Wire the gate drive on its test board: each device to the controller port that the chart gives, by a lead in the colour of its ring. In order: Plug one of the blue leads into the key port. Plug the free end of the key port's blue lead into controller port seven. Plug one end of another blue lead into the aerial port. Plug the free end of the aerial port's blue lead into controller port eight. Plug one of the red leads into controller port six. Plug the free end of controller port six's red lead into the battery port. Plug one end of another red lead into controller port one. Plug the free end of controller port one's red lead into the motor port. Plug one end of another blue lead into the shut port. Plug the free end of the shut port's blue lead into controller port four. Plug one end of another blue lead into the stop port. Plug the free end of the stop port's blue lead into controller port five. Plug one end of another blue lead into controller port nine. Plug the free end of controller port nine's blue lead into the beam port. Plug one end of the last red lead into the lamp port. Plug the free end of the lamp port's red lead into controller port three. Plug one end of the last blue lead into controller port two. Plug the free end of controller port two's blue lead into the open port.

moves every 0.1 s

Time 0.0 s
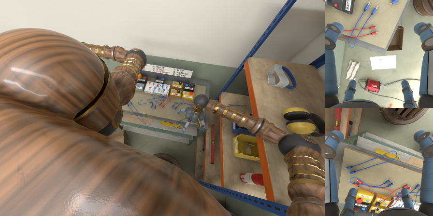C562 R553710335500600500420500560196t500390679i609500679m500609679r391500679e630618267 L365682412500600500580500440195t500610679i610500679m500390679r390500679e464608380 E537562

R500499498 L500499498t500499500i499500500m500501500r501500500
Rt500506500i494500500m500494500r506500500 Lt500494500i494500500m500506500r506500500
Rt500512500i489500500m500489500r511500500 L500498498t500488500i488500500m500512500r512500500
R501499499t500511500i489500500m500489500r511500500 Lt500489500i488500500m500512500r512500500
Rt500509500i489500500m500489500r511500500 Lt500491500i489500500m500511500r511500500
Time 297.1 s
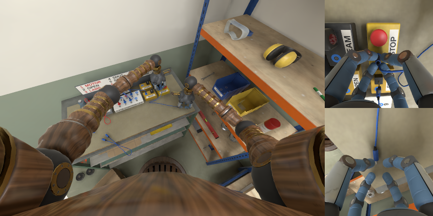C560 R545717379500600500578500563034t500474679i527500679m500527679r474500679e610648298 L491707422506600496593493464020t500520679i521502679m500481678r482498679e429624337 E500560

R493520493 L497470500500501499500t500516500i516498500m500483500r481502500
R498510497 L496453500501505497500t500516500i516498500m500483500r482502500e484488505
L493448495503517489500i510499501m500489501e468493499
R499500498 L491453488506530481500e458504489
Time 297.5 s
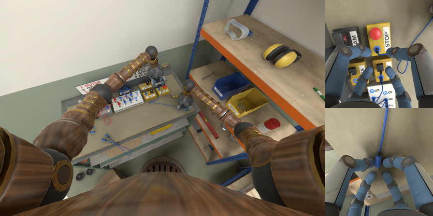C560 R543721378500600500577500564033t500474679i527500679m500526679r474500679e608649296 L490689421517599498584485447056t500538679i538500679m500463679r462500678e420622337 E500560

L488468477509535477500e453520474
L486482466512535476500e455532462
R499500499r499499500 L486490460514534476500e460536454
L486492459517533476500e468536451
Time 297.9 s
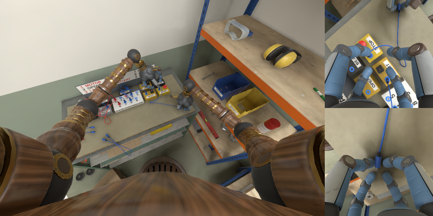C560 R544721378500600500577500564033t500474679i527500679m500526679r474500679e609649296 L486680407548587500539479410057t500539679i538500679m500462679r461500679e400634321 E500560

L487492458519531478500e476537448
L487492458519526480500e484534449
Rt500499500m500501500 L490494466514518485500
L494495477509511491500
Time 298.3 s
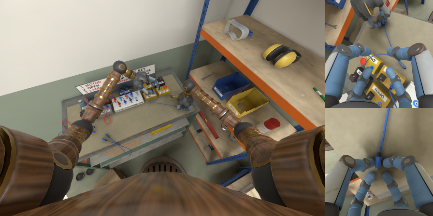C560 R544721379500600500577500564034t500473679i527500679m500527679r473500679e609649297 L482676392569572502504499400057t500539679i538500679m500462679r461500679e392649300 E500560

L498498488504506496500
L500500495
Rr500501500
hold
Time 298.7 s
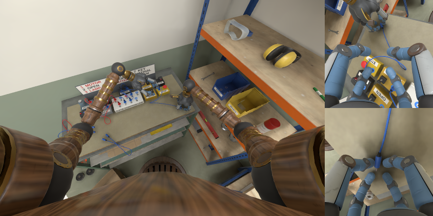C560 R544721379500600500577500564034t500473679i527500679m500527679r473500679e609649297 L481676390571571501500500400057t500539679i538500679m500462679r461500679e392651296 E500560

hold
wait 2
L501500499
Rt500501501i500501501
hold
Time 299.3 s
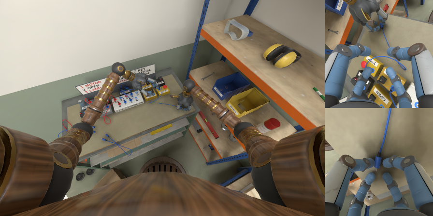C560 R544721379500600500577500564034t500473679i527500679m500527679r473500679e609649297 L482676390571571500500500400057t500539679i538500679m500462679r461500679e392651296 E500560

hold
hold
Rt500506500i494500500m500495500r505500500
Rm500489500r511500500
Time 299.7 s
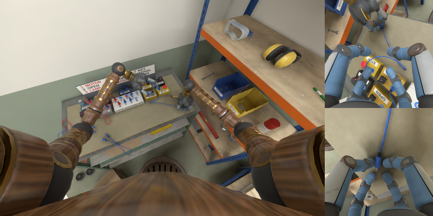C560 R544721379500600500577500564032t500475679i525500679m500527679r474500679e609649297 L482676390571571500500500400057t500539679i538500679m500462679r461500679e392651296 E500560

R501500499t500506499i494500499
Rt500506500i494500500m500494500r506500500
Rt500503498i496500498m500498498r502500498
Rt500506497i491499495m500494496r506500496
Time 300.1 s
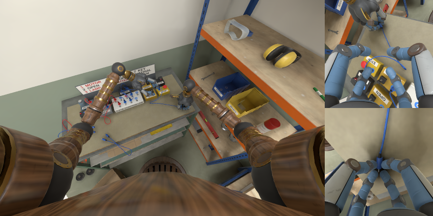C560 R544721379500600500577500564017t500481680i521501680m500517679r483500679e609649297 L482676390571571500500500400057t500539679i538500679m500462679r461500679e392651296 E500560

Rt500509494i485498491m500489493r511500493
R500499499m500489494r511500494
Rt500508496i486496493
Ri487494493m500496498r503501498
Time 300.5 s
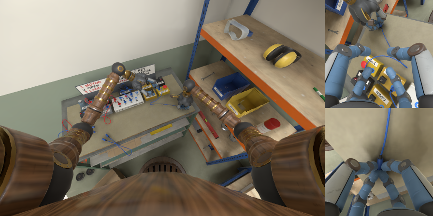C560 R544721378500600500577500564006t500484677i518504678m500509674r491499674e609649296 L482676390571571500500500400057t500539679i538500679m500462679r461500679e392651296 E500560

hold
R501499499i487493493
hold
hold
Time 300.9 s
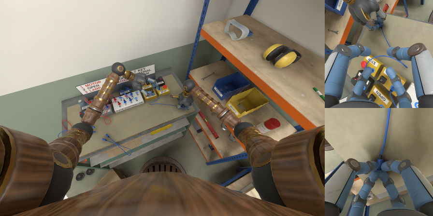C560 R544721378500600500577500564006t500484678i517503677m500509674r491499674e609649296 L482676390571571500500500400057t500539679i538500679m500462679r461500679e392651296 E500560

Ri487492494m501496498
hold
Rt500504498i494496497m500498499r501501499
Rt500501500i500500499m500501500r500501500
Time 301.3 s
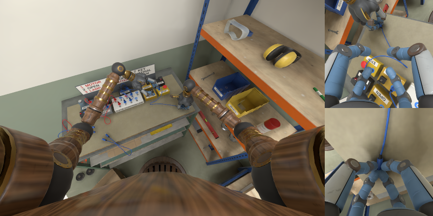C560 R544721379500600500577500564006t500483678i517503678m500509674r491499674e609649296 L482676390571571500500500400057t500539679i538500679m500462679r461500679e392651296 E500560

Rt500499500i501500499r499500500
Rt500498499i501500499m500502500r498500500
Rt500497500i502499500m500502500r497500500
Rt500497500i502499500m499503500r497500500
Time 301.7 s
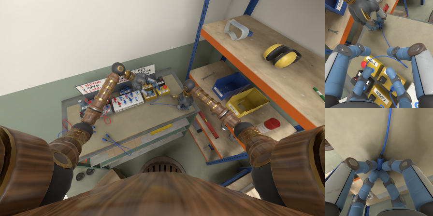C560 R544721379500600500577500564011t500481678i520504678m500511674r489499674e609649296 L482676390571571500500500400057t500539679i538500679m500462679r461500679e392651296 E500560

Rt500497500i503499500m499503500r497500500
hold
Rt500498500i501498500m500506502r495501502
Ri501498501m500507504r493501504
